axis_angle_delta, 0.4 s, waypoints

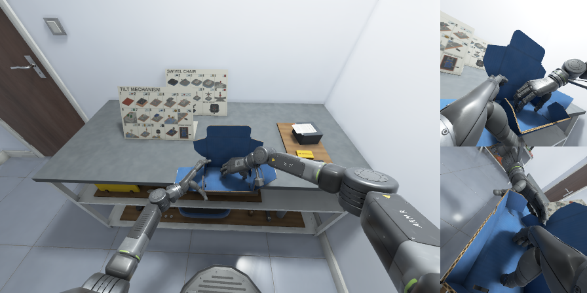R 522 -33 777, 18 1 -98, 5 100 2, 76, tips 14 0 124, 21 92 125, 4 92 125, -12 93 122, -28 94 108. L 476 74 815, 14 -92 -36, -93 0 -36, 96, tips 14 37 106, 21 -130 107, 4 -131 108, -10 -131 104, -30 -123 86. Base. Head 4 45. Camera 71 5 1441, 70 4 -71, 6 -100 0

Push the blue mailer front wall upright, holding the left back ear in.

right position: -0.2 -0.4 -1.5; rotation: -0.98 0.20 -0.06 1.2; gripper: 7.4; thumb: 0.1 0.2 0.0; index: 0.0 -0.1 0.0; middle: 0.0 0.0 0.0; ring: 0.0 0.0 0.0; little: 0.0 0.0 0.0
left position: 0.2 0.1 -0.2; rotation: -0.14 0.99 0.03 1.6; thumb: 0.1 -0.1 0.1; index: 0.0 1.4 1.1; middle: 0.0 1.5 1.1; ring: -0.3 1.3 1.1; little: 0.2 1.5 1.3
base: 0.0 0.0 0.0
